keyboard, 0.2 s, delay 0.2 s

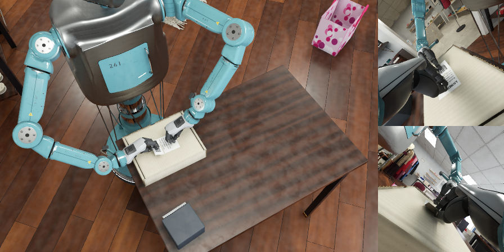R -172 1253 657, 62 72 32, 64 -70 33, 0, tips 15 40 123, 21 52 124, 4 52 124. L -93 1246 694, -12 99 -6, 89 13 45, 0, tips 14 -41 123, 21 -50 126, 4 -50 125. Base. Camera 1334, -2 86 52, 100 2 0

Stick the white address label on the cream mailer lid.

R> middle 0 1 1 L> f3
